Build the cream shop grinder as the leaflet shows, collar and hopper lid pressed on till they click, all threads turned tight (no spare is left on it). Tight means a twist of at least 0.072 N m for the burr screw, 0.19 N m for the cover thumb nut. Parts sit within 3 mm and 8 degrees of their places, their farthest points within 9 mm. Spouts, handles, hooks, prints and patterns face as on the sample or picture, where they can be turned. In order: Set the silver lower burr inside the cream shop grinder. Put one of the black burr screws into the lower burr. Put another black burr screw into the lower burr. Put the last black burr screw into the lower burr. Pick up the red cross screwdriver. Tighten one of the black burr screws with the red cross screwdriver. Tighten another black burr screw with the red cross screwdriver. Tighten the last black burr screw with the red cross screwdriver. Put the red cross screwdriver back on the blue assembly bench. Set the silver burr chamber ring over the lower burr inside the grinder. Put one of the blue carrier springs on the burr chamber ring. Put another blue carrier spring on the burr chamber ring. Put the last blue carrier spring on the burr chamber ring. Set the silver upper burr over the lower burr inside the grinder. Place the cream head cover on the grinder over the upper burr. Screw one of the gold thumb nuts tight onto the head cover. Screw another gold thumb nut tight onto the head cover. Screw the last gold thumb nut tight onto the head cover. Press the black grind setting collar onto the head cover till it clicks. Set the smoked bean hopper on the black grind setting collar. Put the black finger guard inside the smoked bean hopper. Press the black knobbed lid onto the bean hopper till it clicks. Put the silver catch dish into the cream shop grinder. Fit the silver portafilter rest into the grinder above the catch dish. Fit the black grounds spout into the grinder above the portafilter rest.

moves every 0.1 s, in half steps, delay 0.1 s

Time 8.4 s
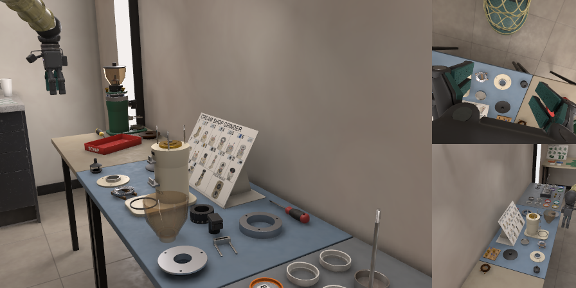C516 R351549603499600500453500588112e361464486

hold
B500500494
B500500480
B500500462
R501498496 B500500449
B500500443
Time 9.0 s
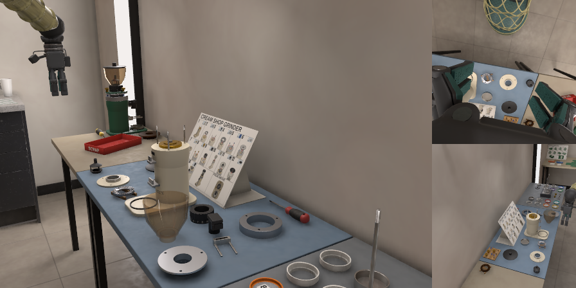C516 R356549597499600499459500591112e359464480

B500500445
B500500454
B500500469
B501500488
R499502504 B509500499
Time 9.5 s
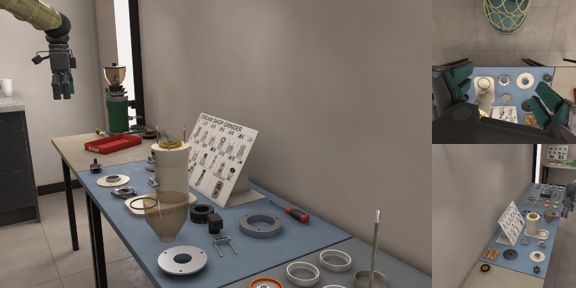C516 R369549576499600500476500597112e350464460

B522500501
B534500501
B545500501
B554500501
B559500501
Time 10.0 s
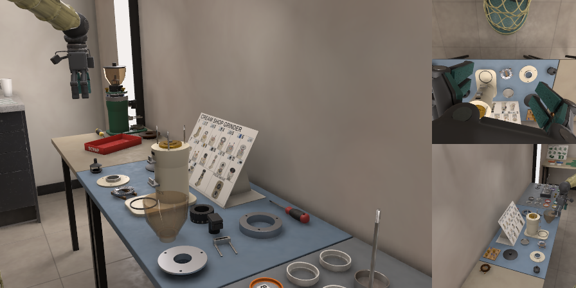C516 R383549579499600500476500597112e364464464

B559500501
B555500500
B548500500
B538500500
B525500501
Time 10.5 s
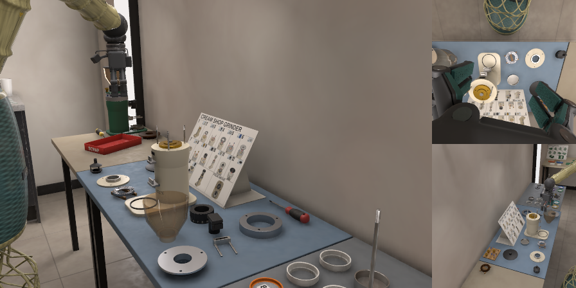C516 R415550588499600500476500597112e394464471

B512500501
B503500507
B500500520
R500500503 B499500536
B499500550
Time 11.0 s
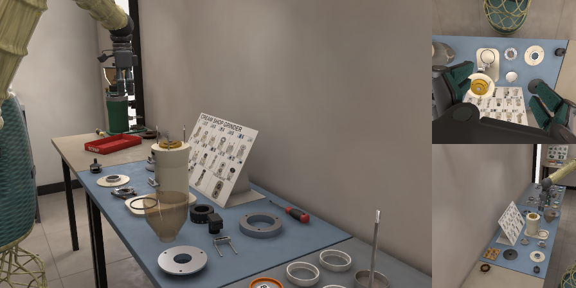C516 R417549592499600500473500596112e402464476

R499500504 B499500560
R497498503 B500500567
B500500569
B500500568
B500500563
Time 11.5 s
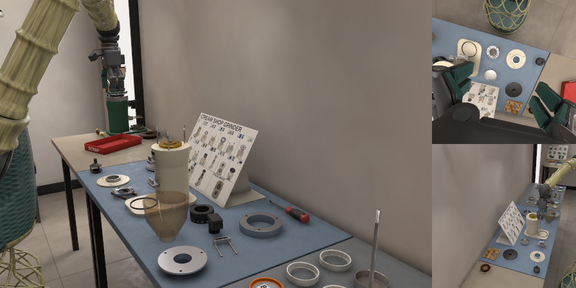C516 R400549617499600499452500588112e411464501

B500500553
B500500541
R500500497 B500500528
B500500512
R503500497
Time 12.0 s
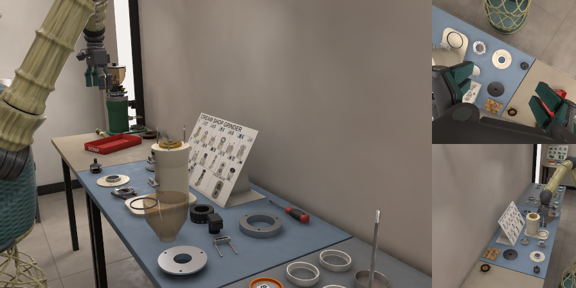C516 R382549633500600499437500577112e414464521

hold
hold
hold
hold
hold
R504516493500490500500
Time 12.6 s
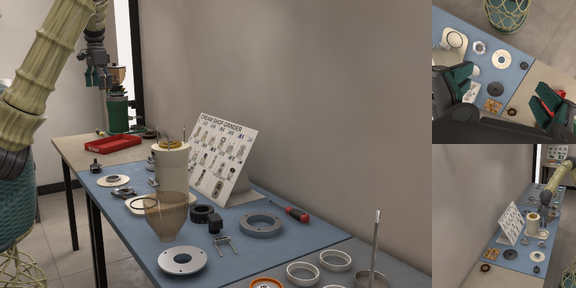C516 R382549633499600499436500577112e415464521

R509534487500480500500
R516560477500466500500
R521582468500452500496e565542494
R526594462500444500500e577554492
R528598460500442500494e575556492
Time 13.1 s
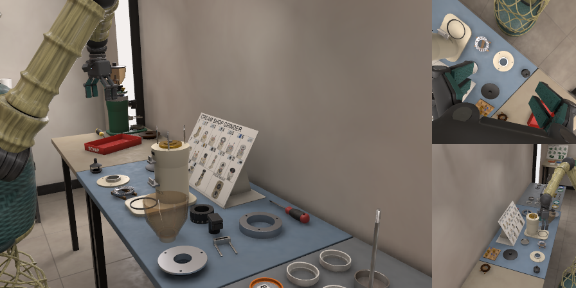C516 R384559629500600499422500562112e424470520

R525598461500442500500e570556494
R524598462500442500500e568558494
R525596461500442500500e565560494
R526598459501442499496e561562493
R525596461501442499500e558562493
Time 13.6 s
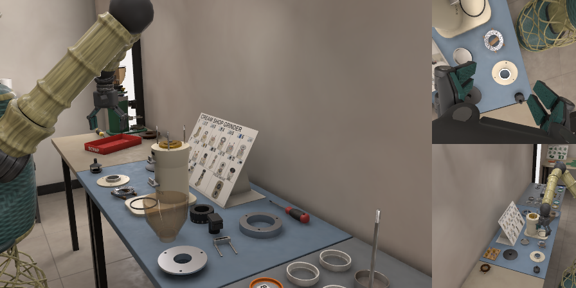C516 R392590617499600499400499505106e444486518

R525596461500442500500e554564495
R526596462500442500500e549564493
R526598459500442500495e548568492
R524596462500444500500e544566494
R522586466501450499500e535558494
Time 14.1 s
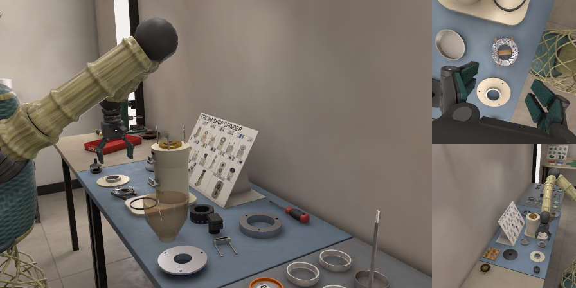C516 R400617606499600500413499450097e459505516

R516564474500462497500e527544494
R510540483500474497500e517530496
R505520491500488500500e507512498
R501506499500498500500
hold
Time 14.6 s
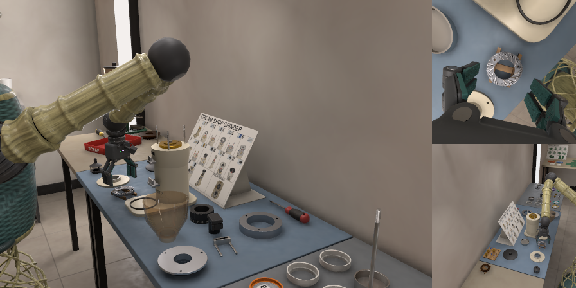C516 R404633600499600500434500425097e466516515

hold
hold
hold
Re492484503
Re472456513
Re458436519
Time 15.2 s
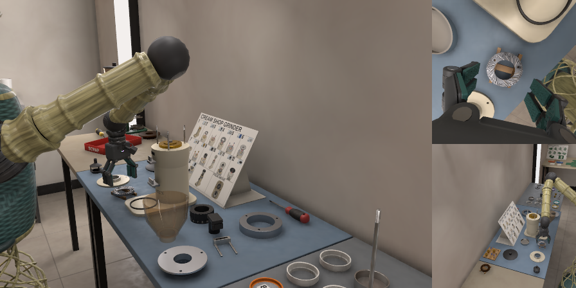C516 R404633600500600500433500425097e465514516

Re452430524
Re450434525
Re446436527
Re445438528
Re443440530
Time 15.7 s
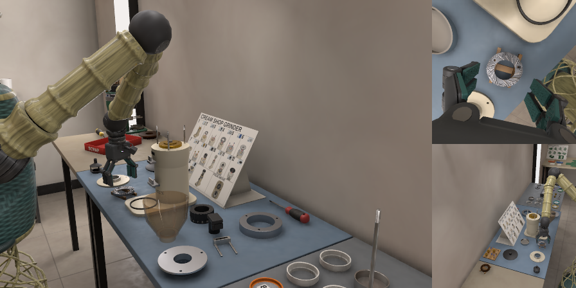C516 R404633600500600500433500426097e452496522

Re441444530
Re439448531
R499498499e441454530
Re450462525
Re471482514
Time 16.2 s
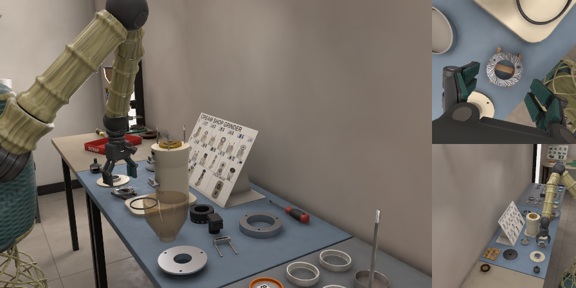C516 R404633600500600500433500426097e435481531

hold
hold
hold
hold
R501506501
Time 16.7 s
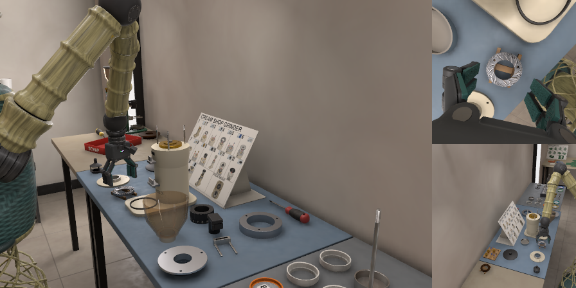C516 R404633600500600500433500426097e432479532

R501514501
R500524503
R500532503
R500532503
R501528501
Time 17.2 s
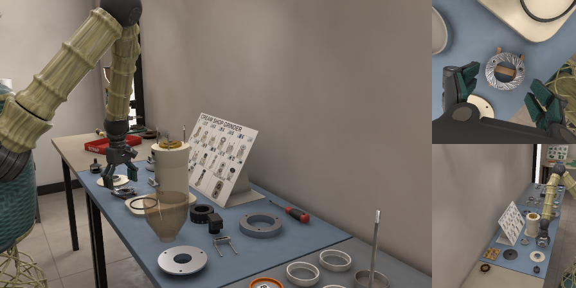C516 R404638600500600500433500426097e431481538

R500520500500498500500
R500510500
R500504500
hold
hold
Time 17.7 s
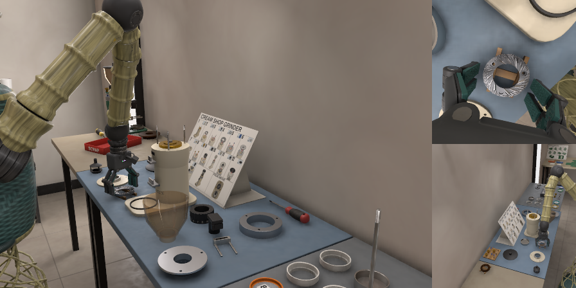C516 R404643600500600500434500425097e431483542

R500500500500500500463
hold
hold
hold
hold
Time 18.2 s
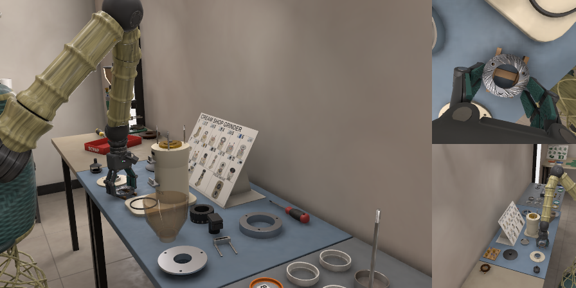C516 R404643600500600500434500425082e431483543

hold
R500496500
R500490500
R500478500
R499468499
R497460500
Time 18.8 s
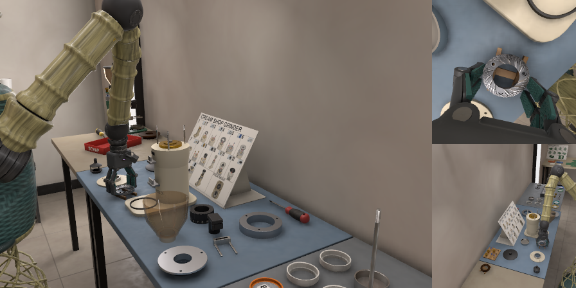C516 R405641600500600500434500425082e431482540

R499458501
R500468500
R500480500
R499490501
hold
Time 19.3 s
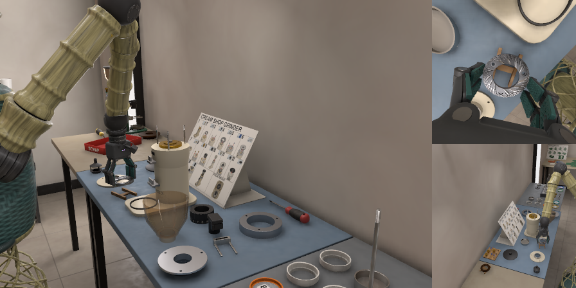C516 R404632600500600500434500425082e431478532

hold
hold
R504484498e508500483
R508464497e512496460
R517438494500498500500e510490433
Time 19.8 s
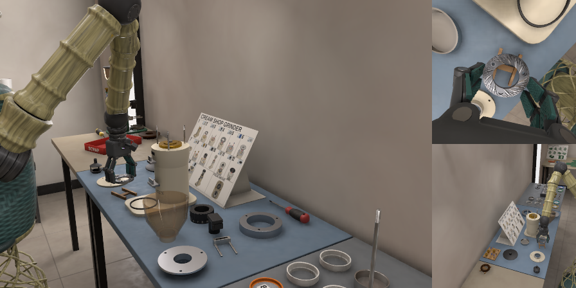C516 R405629600500600500434500425082e432478530

R524418492e507486412
R525404490500496500500e505488405
R527400492e503490405
R527398492499496499500e499492412
R527400492e496494421
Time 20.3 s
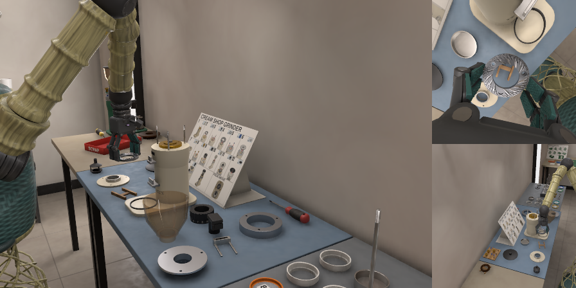C516 R412605598500600501436500423082e434475506

R528400493500498500500
R529400492500496500500
R532400491499496499500
R535408488499496499500
R550430483499494499500e509516449
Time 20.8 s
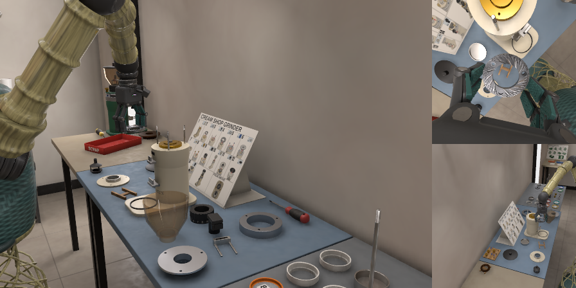C516 R420577595500600500439500421082e432474486

R568454478500492500500e522528452
R587480473499490501500e529534456
R593498469499488499500
R592512470499488499500
R584518473500488497500
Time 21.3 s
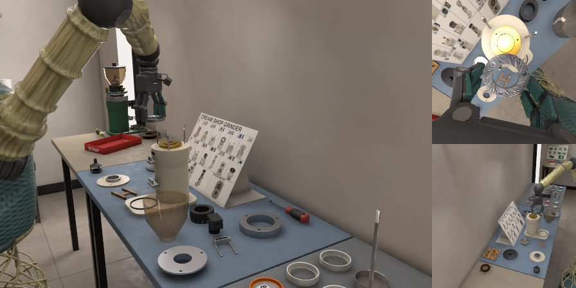C516 R439569589499600500446499416082e438481472

R564520480500492497500
R538514488499496499500
R515508495499498499500
hold
hold
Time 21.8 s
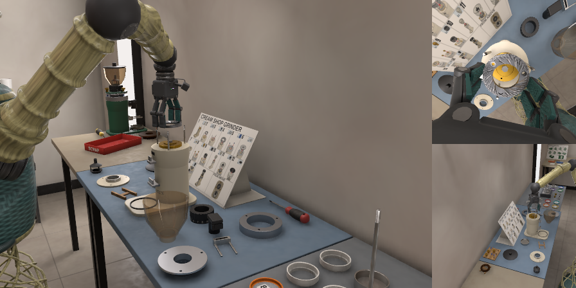C516 R454573584499600500452499413082e443488467

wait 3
R499496501
hold
R499498501
hold
hold
R499504501
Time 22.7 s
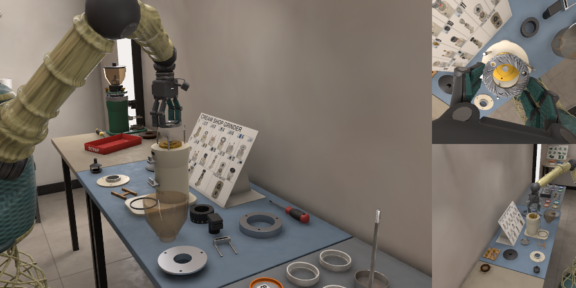C516 R453573584499600500452500413082e443487468

R497510503
R496522502e512510505
R496534502
R499542501
R499538501
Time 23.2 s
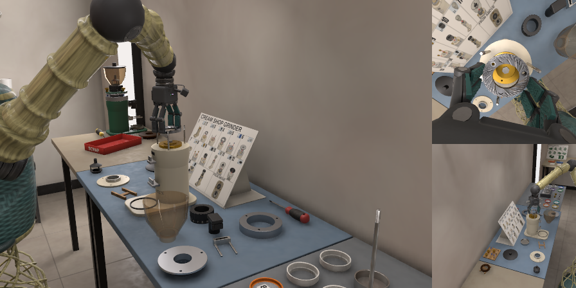C516 R453580584499600500452499413082e445489469

R497528500
R497518500
R500508500
hold
hold
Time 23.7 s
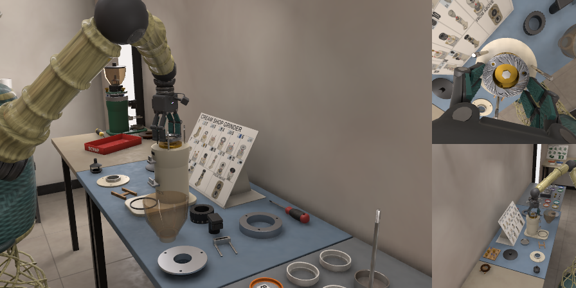C516 R453586585499600500451500413082e446490470

hold
R497502500
R499504499
R500508500
R500510500500500503500
R500510500
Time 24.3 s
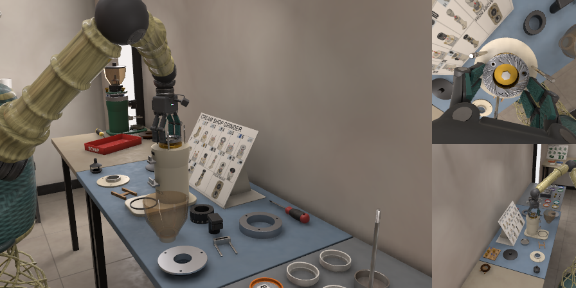C516 R453587584499600500451500413082e446490471

R500508500
R499506501
R499504501
hold
hold
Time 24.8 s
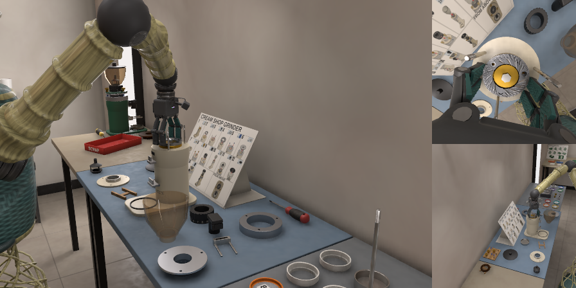C516 R453590584498600500451499413082e447491471

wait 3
R500498500500502500500
hold
hold
R497500500500500500510
hold
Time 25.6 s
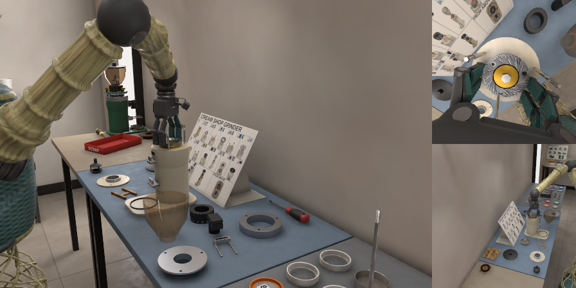C516 R453590584498600500451499413082e447491471

hold
hold
hold
hold
R500488500
R500476500
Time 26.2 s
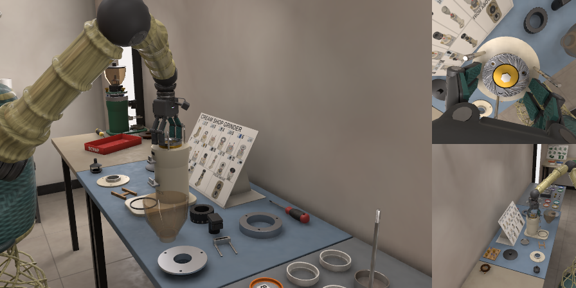C516 R453589584498600500451499413092e447491471

R499458501e490494491
R499444504e488490489
R498440509e487486496
R498440520500498500494e488482510
R495450547e492480539
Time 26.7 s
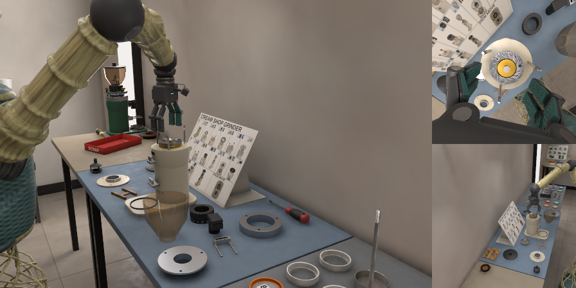C516 R453578585498600500451499413092e445489469

R492460574501498501490
R486474596500496503500
R481484604500496503493
R477498606503496503500
R475512602503496503492e506502597
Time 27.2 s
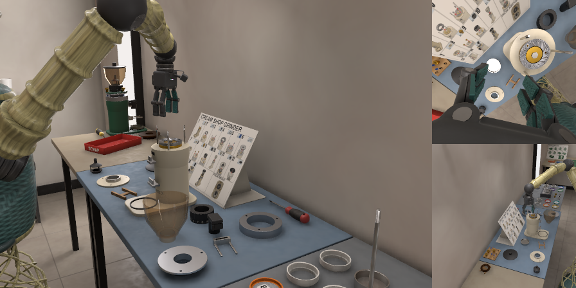C516 R450568606496600500453498412070e443483489

R476534595503496503500e510512596
R476552592503496503496e509518594
R477558590503496503500e509524594
R479560589503496503492e507528593
R480564590503496503500e506532595
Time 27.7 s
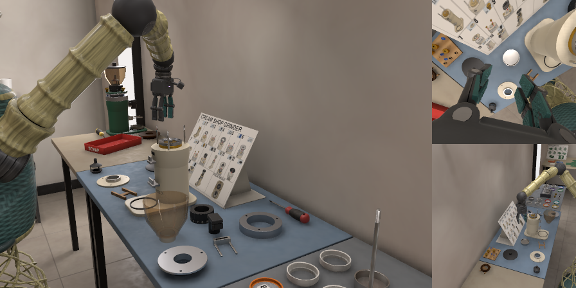C516 R443579635493600501458498409055e444486516

R485564591503496503495e504538593
R490562591e503544592
R496564591503496500493e503550592
R503564592504496501500
R510564590503496503495
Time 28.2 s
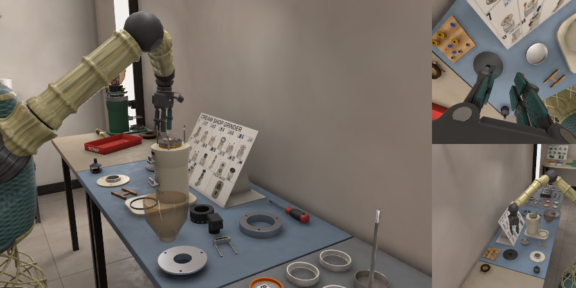C516 R440596660491600502461498408037e445497543

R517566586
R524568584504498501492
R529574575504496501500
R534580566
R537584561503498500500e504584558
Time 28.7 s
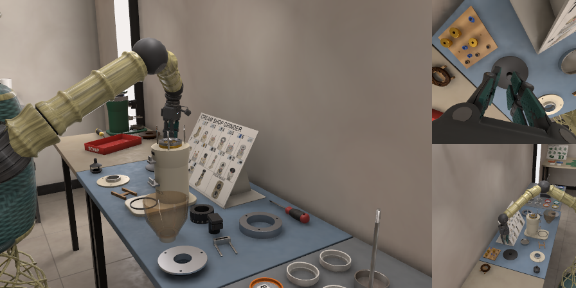C516 R445615683488599503464498407023e445516566

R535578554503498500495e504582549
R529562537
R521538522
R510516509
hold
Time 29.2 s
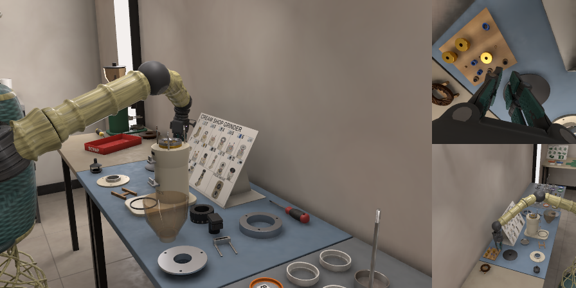C516 R452631694487599503465499406018e445534579

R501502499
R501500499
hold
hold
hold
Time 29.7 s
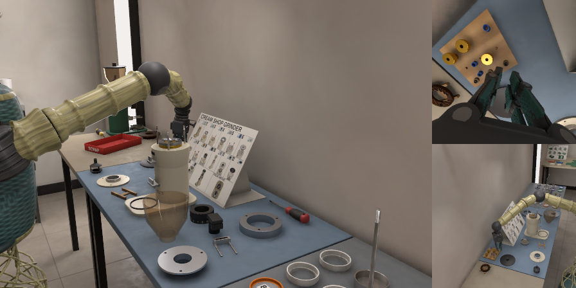C516 R452632694488599504465499406018e444535579

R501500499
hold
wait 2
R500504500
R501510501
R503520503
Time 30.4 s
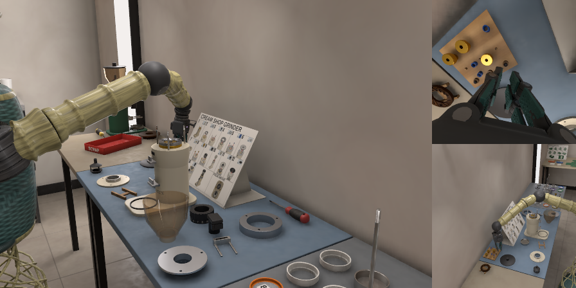C516 R453632694488599504465500406018e445535579

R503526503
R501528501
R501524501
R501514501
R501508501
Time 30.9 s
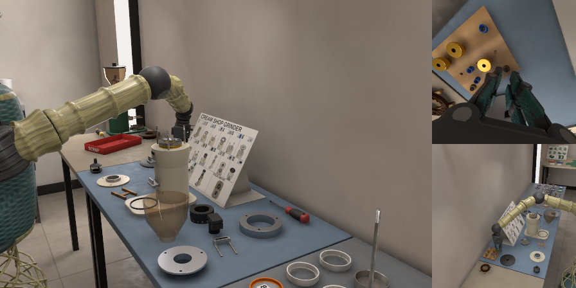C516 R453639695488599504465499406018e445539581

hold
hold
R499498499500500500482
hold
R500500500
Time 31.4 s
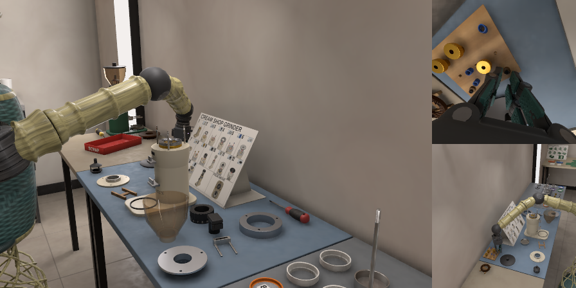C516 R453640695488599504465499406016e445539581

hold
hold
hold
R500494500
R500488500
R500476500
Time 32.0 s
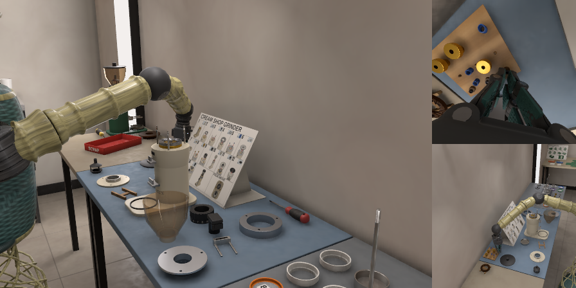C516 R453639695488599504465499406007e445539581

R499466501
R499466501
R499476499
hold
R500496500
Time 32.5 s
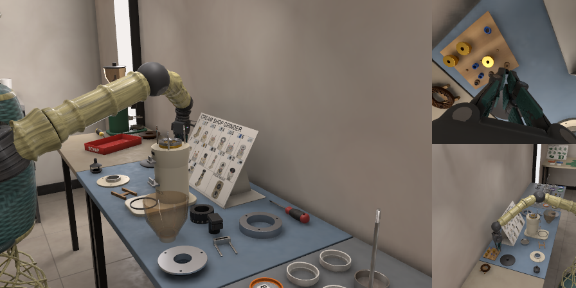C516 R453632695488599504465500406007e444535580

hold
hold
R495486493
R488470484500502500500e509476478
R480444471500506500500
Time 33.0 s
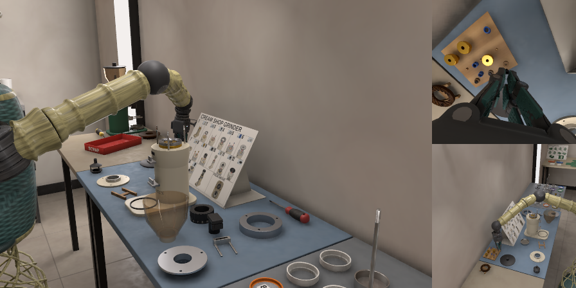C516 R453630694488599504465500406007e444534579

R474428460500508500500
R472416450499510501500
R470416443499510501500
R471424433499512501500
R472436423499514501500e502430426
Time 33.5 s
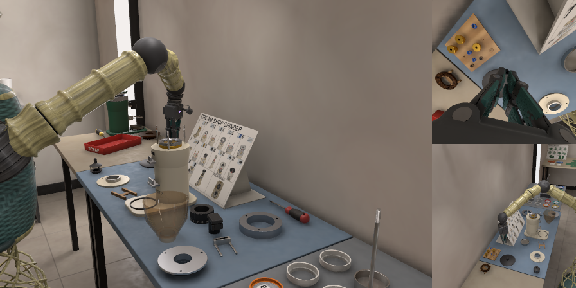C516 R446611683489599505458500409007e445515566

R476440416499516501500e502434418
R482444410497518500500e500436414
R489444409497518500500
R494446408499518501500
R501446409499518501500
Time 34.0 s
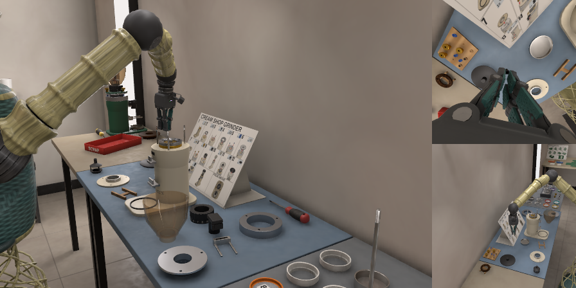C516 R441593657490599507443500418007e445496543

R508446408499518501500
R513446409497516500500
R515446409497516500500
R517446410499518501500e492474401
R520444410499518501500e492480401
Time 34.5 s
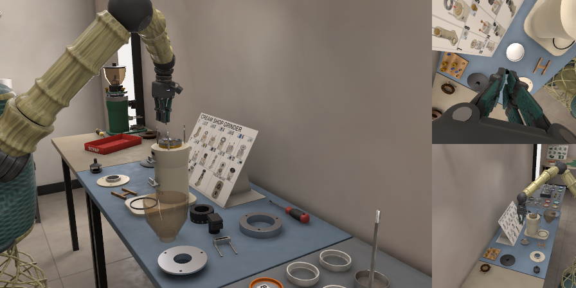C516 R443578632491599509430500428007e442484516

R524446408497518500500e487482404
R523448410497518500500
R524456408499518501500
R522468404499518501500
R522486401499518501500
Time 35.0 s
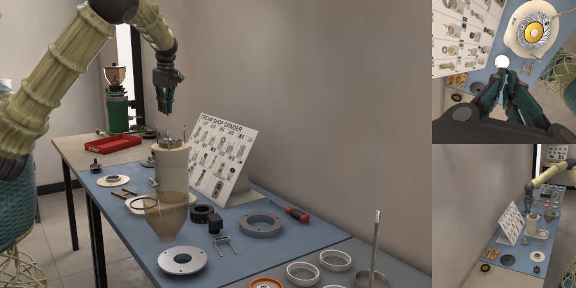C516 R449566610492599510420500440007e439479488

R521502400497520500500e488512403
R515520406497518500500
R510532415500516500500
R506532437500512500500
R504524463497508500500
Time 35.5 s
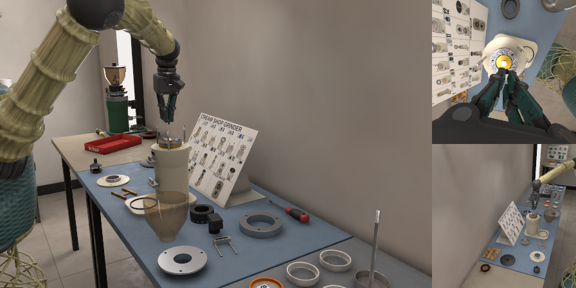C516 R454569582494599512410500455007e435483462

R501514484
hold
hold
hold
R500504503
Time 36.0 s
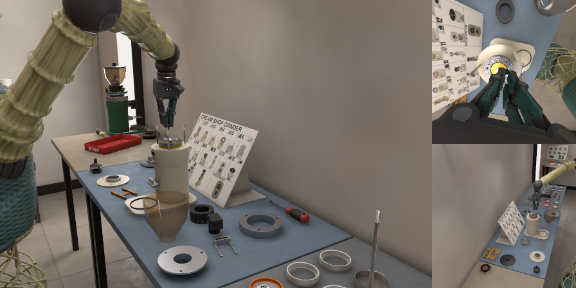C516 R454571578494599511409499458007e435484458

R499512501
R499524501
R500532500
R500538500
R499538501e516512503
